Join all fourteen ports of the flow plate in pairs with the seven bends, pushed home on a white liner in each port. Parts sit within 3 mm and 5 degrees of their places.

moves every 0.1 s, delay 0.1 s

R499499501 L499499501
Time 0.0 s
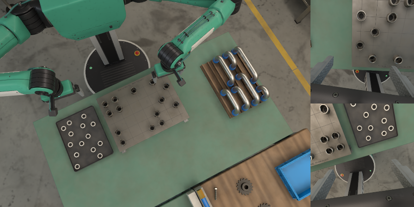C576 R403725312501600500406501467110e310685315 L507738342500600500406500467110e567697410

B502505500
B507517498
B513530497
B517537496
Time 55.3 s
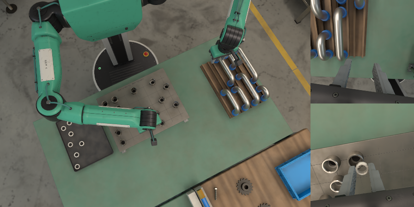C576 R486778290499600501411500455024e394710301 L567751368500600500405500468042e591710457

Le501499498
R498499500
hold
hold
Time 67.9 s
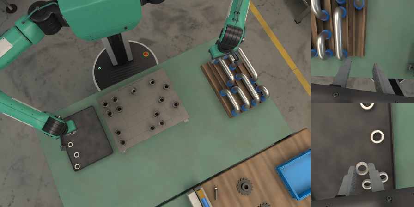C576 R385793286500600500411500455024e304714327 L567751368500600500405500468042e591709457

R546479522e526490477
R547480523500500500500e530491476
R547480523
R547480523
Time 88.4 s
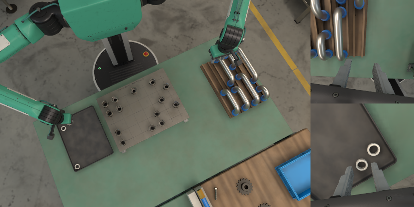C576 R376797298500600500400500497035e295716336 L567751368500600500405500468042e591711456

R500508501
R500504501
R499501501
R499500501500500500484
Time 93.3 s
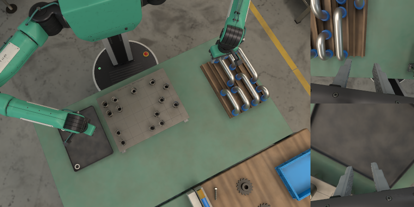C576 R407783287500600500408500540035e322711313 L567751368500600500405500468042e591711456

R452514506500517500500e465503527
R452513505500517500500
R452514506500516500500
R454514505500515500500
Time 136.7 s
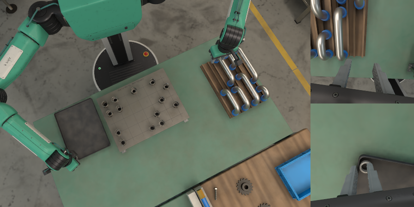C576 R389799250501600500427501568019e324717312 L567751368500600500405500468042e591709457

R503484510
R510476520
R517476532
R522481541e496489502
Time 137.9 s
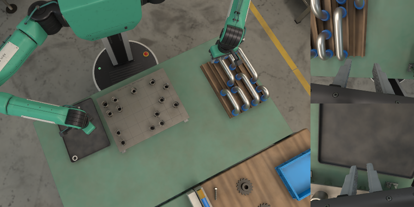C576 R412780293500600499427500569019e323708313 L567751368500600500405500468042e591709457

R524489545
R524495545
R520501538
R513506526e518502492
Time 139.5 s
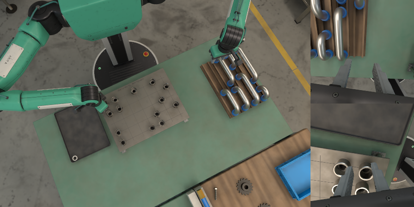C576 R423778313500600500427500569035e332707308 L567751368500600500405500468042e591709457

R472509454
R472511454
R472511454e488503507
R472511455e492503505
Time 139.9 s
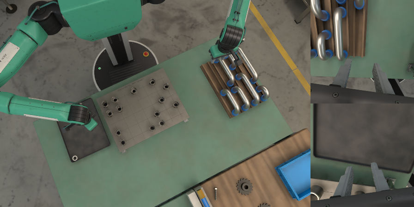C576 R412781293500600500427500569035e322709313 L567751368500600500405500468042e591709457

R472511455e495505503
R472511455500500500500e500505500
R473511454
R474511455
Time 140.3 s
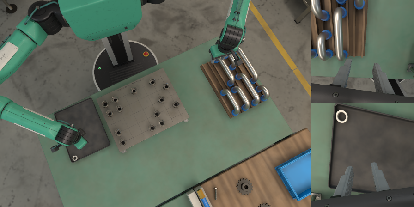C576 R400787272500600501427499569035e319711315 L567751368500600500405500468042e591709457

R475510459
R481507469
R488504481
R495501491
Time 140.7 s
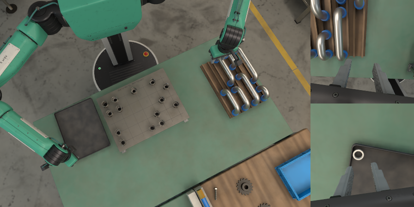C576 R389791254500600501427499569035e321714314 L567751368500600500405500468042e591709457

hold
R500499500
hold
R500500501
R499507501
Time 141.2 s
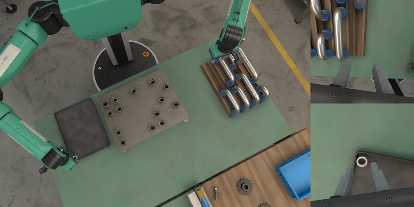C576 R388792251500600500427500569035e322714313 L567751368500600500405500468042e591709457

R499514500
R499515500
R500512501
R500508501
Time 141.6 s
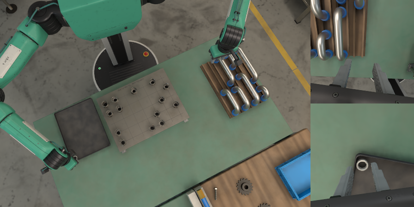C576 R388797251500600500427500569035e323716313 L567751368500600500405500468042e591709457

R499507501
R499505501
R499505501500500500485
hold
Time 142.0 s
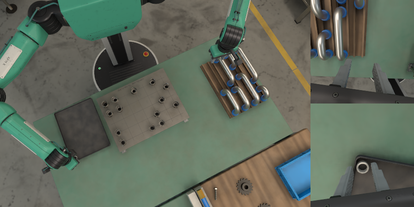C576 R388799251500600499427500569035e323717313 L567751368500600500405500468042e591709457

hold
hold
R498504502
R498497503
R500488505
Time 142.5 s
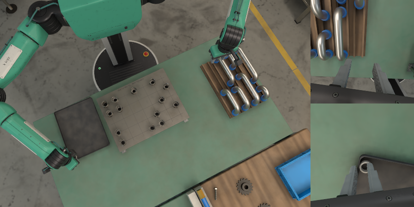C576 R388799251501600499427501568020e323717313 L567751368500600500405500468042e591709457

R506478513e497488501
R512474524
R519477535
R524482543
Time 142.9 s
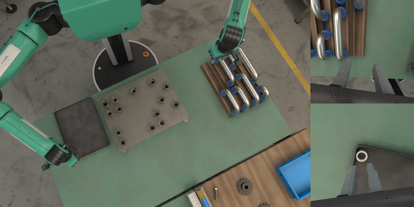C576 R391792257500600500427500568020e321713314 L567751368500600500405500468042e591710457

R526485546
R525486546
R525485546
R526485546e508493495
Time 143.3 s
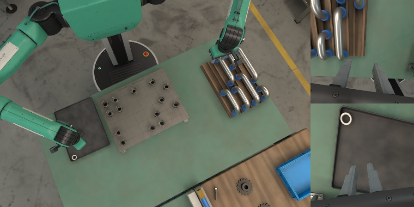C576 R402785276500600499427500568020e319711315 L567751368500600500405500468042e591710457

R526485546e512491493
R526486546
R526486546
R526487546
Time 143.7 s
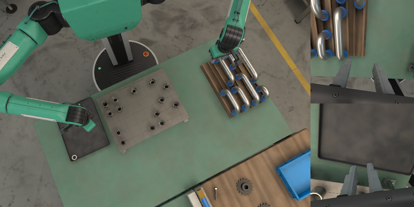C576 R413778296500600500427500569020e323707313 L567751368500600500405500468042e591710457

R526493546
R524499543500500500500
R517505531e522500490
R509509518 Le500499498
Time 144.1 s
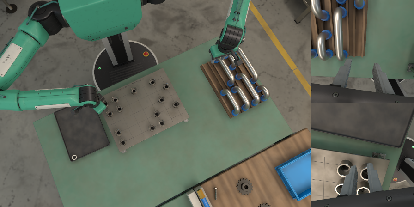C576 R425775316500600500427500568020e333706307 L567751368500600500405500468042e591710457

R503506508
hold
R498501501
hold
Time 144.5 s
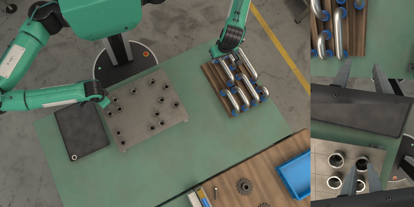C576 R427778321500600500427500569020e337706306 L567751368500600500405500468042e591709457

R499499499500500500515
R495499493
R489499485
R481500472
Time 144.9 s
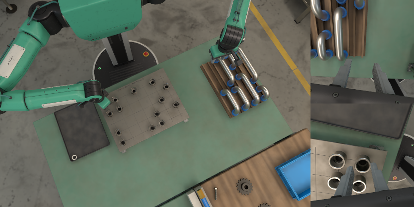C576 R427778319499600500427500569035e336706306 L567751368500600500405500468042e591710457

R475501462
R471505456
R471508455
R471510455500500500500
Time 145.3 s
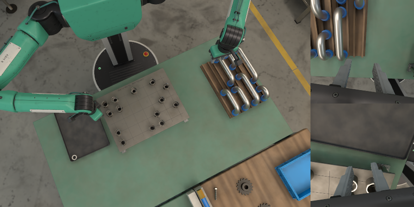C576 R417779303500600500427500569035e326707311 L567751368500600500405500468042e591710457

R472511455
R472512455
R472511455e495504503
R472511455e498503501
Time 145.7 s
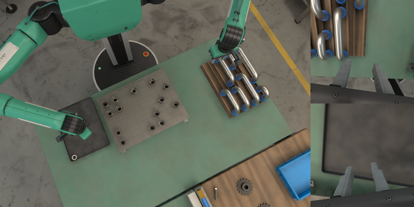C576 R405784283500600501427499569035e320710315 L567751368500600500405500468042e591710457

R472511455e502503499
R473511456
R474510459
R481507470
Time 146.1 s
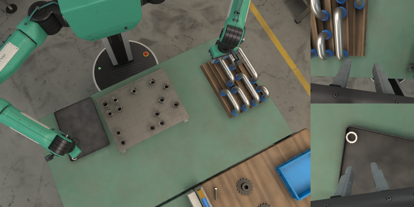C576 R393789262500600500427500569035e319712315 L567751368500600500405500468042e591709457

R488504481
R494502491
R498500498
hold
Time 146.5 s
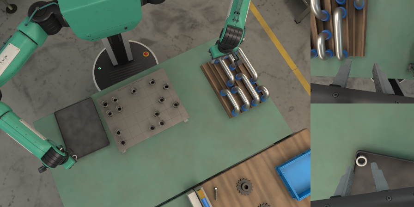C576 R387792253500600500427500569035e321714314 L567751368500600500405500468042e591709457

R500499501500500500500
R500501501
R499507500
R499514500
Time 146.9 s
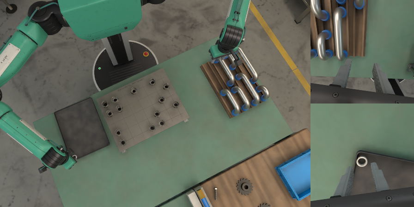C576 R387792252500600500427500569035e321714314 L567751368500600500405500468042e591709457

R499514501
R499511501
R500509501
R500507501
